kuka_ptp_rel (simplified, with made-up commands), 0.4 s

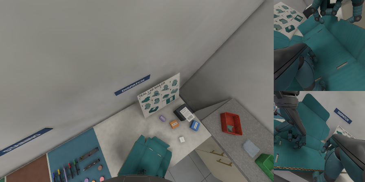R joints -35 43 -83 81 -117 -74 133, -86 -158 61, 41 22 -88, 77 43 47, 37, tips 15 11 112, 15 82 113, 6 44 74, -10 40 66. L joints -36 19 -75 82 -80 -51 90, -90 -29 5, 0 0 -100, -87 50 0, 37, tips 14 -11 112, 15 -81 113, 6 -44 74, -10 -40 66. Torso joints 638. Base. Head 0 66. Camera 220 0 929, 41 0 -91, 0 -100 0

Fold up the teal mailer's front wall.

R: PTP_REL {A1 0.99, A2 -1.80, A3 0.85, A4 4.00, A5 1.91, A6 3.93, A7 -4.89}
R: GRIP(34.0)
L: PTP_REL {A1 0.00, A2 0.06, A3 0.02, A4 0.07, A5 0.02, A6 0.00, A7 -0.03}
L: GRIP(34.7)
L: SET_thumb({thumb_x 1.1, thumb_y -0.4, thumb_z -0.3})
